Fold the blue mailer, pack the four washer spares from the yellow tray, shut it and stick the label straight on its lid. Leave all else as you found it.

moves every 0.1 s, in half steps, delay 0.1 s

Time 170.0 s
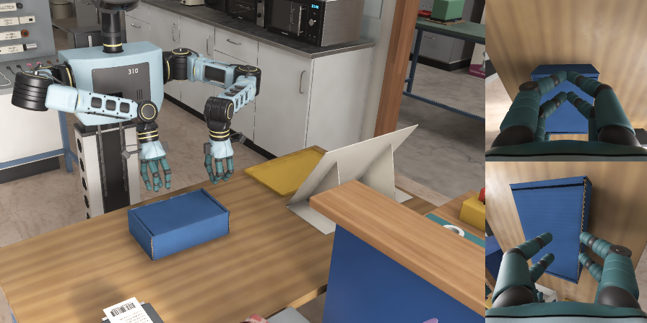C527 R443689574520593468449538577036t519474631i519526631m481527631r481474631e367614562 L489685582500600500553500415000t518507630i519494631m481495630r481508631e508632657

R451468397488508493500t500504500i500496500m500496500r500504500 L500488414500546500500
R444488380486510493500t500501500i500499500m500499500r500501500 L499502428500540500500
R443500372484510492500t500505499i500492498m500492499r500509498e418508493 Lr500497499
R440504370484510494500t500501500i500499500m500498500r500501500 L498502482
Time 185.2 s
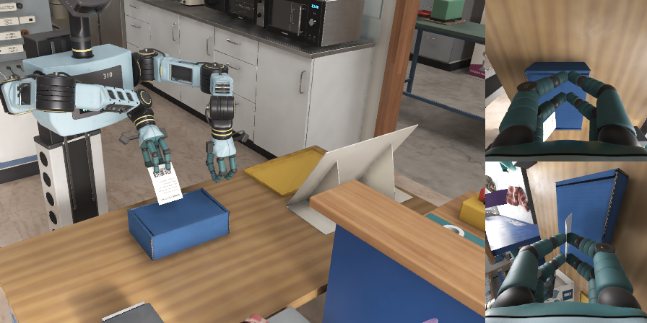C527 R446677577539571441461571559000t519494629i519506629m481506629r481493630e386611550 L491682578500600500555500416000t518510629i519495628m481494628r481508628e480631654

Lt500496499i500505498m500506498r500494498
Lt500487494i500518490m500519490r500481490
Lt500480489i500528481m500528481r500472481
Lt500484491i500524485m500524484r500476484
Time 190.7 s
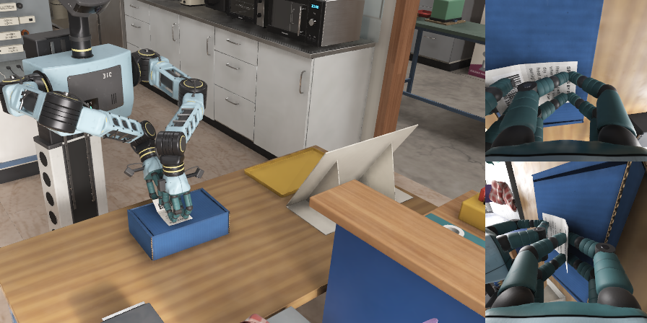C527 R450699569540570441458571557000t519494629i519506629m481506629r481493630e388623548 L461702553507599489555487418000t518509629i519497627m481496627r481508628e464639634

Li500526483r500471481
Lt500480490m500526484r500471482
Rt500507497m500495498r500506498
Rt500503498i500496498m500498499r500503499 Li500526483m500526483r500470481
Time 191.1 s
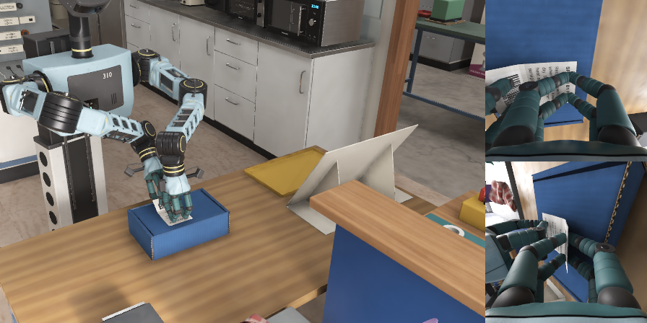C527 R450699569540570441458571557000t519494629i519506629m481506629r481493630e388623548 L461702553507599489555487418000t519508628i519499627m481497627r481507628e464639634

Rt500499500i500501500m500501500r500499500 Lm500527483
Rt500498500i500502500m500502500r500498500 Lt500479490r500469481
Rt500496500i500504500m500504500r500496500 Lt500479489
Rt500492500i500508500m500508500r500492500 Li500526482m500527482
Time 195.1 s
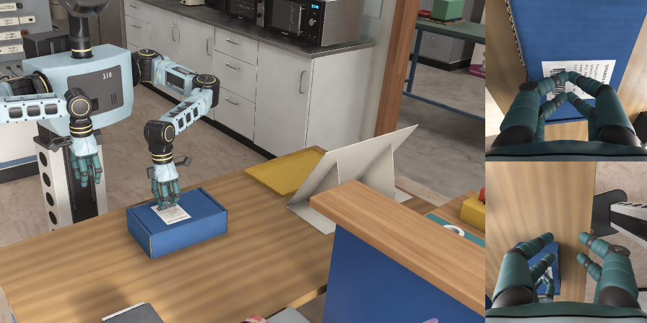C527 R397675558500600501444500583035t519475631i519525631m481525631r481474631e326618531 L451700568507599490555487418000t519507629i519497628m481496629r481506630e474639645

Lt500480489i500528481
L499514504
Lt500483491i500523485m500524484r500474483
Lt500490495i500515491m500516491r500482490
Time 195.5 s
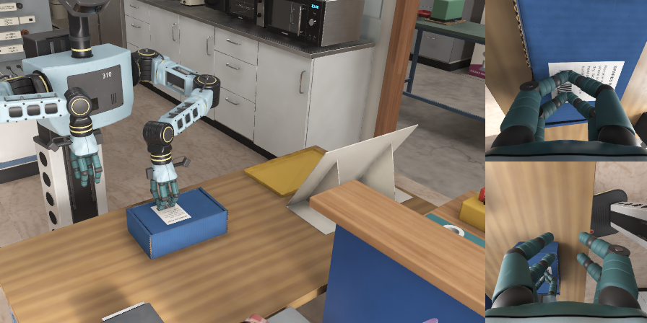C527 R397675559500600500444500583035t519475631i519525631m481525631r481474631e326618531 L450702570507599489556487418000t519507629i519498629m481497629r481506630e475639646

Lt500496498i500505497m500506497r500492496
Lt500501500i500498500m500499500r500499499
Lt500491496i500511493m500512493r500485492
Lt500483491i500523485m500524485r500474484
R502500500 Lt500479489i500527481m500528481r500469480
hold
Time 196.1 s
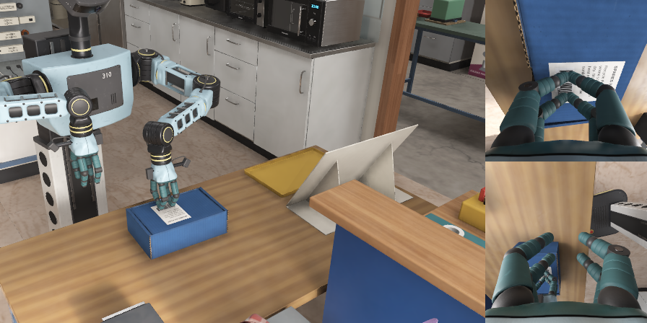C527 R397675558500600500444500583035t519475631i519525631m481525631r481474631e326618531 L450702570507599489555487418000t519508629i519498628m481497628r481507629e475640646

hold
Li500527481
Lm500528481r500469480
hold
Lt500479489i500528481m500529481r500468480
L499502502t500480490i500527483m500527483r500470481
L500468502t500494497i500511494m500512494r500485492
L508430506t500518502i500481503m500481503r500515502
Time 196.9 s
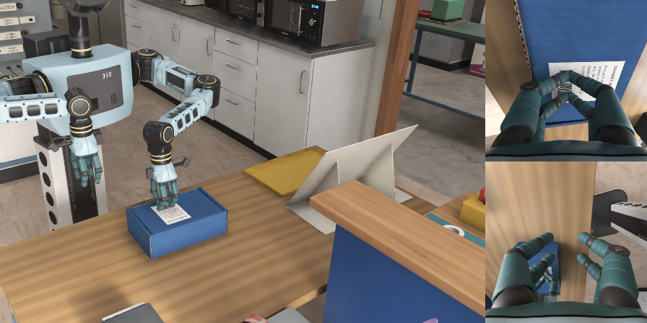C527 R397675558500600500444500583035t519475631i519525631m481525631r481474631e326618531 L450702570507599489555487418000t519508630i519498629m481497629r481507630e475640646

L532406515502500501500t500529502i500466503m500466503r500532502
L559404531505500503500t500528502i500461503r500532502
L586420543507500504500t500520500m500473500r500525500
L605436551507500504500t500510499i500486499
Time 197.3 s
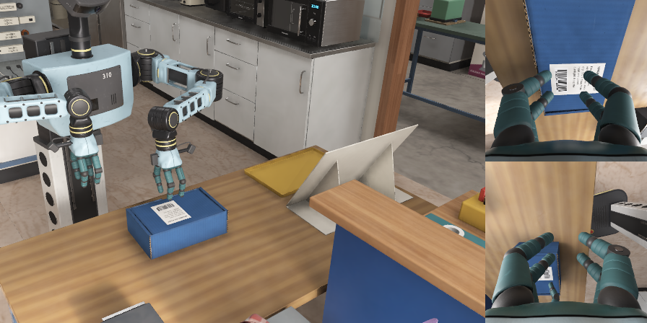C527 R397675558500600501444500583035t519475631i519525631m481525631r481474631e326618531 L455689572506599491556489418053t519536632i519466632m481468632r481534632e477635648

L613446553508500506500m500492499r500506499
L616450554510500506500
L616450556510500506500
L616450556509500504500
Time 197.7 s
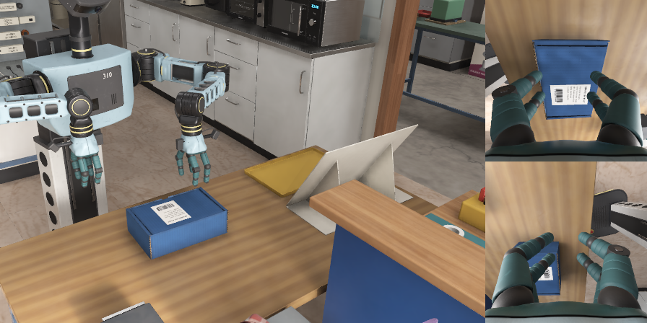C527 R398675558500600501444500583035t519475631i519525631m481525631r481474631e326618531 L472681580503600495556494417069t519543631i519458631m481458631r481542631e482631657

L618452556509500504500
L609456552507500504500
L579468539
hold
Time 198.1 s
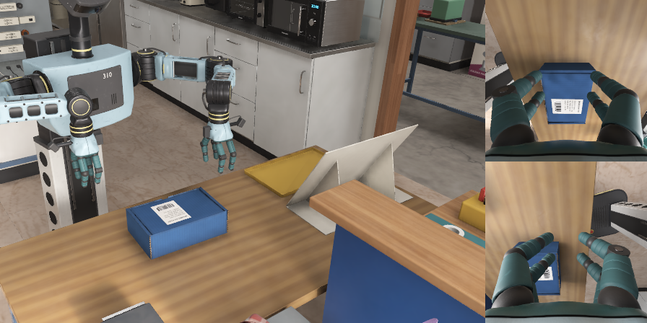C527 R397675558500600500444500583035t519475631i519525631m481525631r481474631e326618531 L490674588500600499556499417069t519543631i519457631m481457631r481543631e484628664

L517492510
R499500502
hold
hold
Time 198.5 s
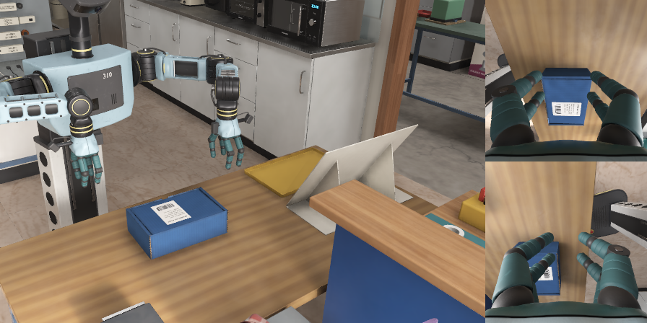C527 R397675558500600500444500583035t519475631i519525631m481525631r481474631e326618531 L494672590500600500556500417069t519543631i519457631m481457631r481543631e485627665

hold
hold
hold
hold
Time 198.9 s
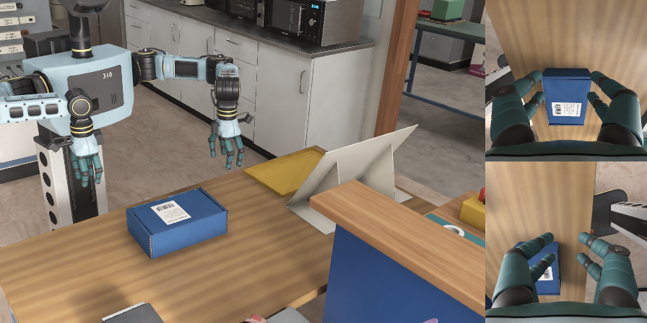C527 R398675558500600500444500583035t519475631i519525631m481525631r481474631e326618531 L494672590500600500556500417069t519543631i519457631m481457631r481543631e485627665

hold
hold
hold
hold
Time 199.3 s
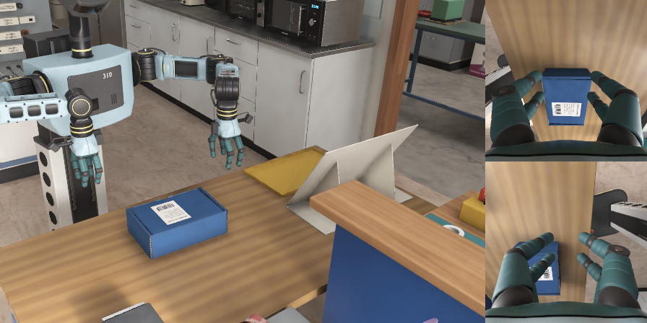C527 R398675558500600500444500583035t519475631i519525631m481525631r481474631e326618531 L494672590500600500556500417069t519543631i519457631m481457631r481543631e485627665

done
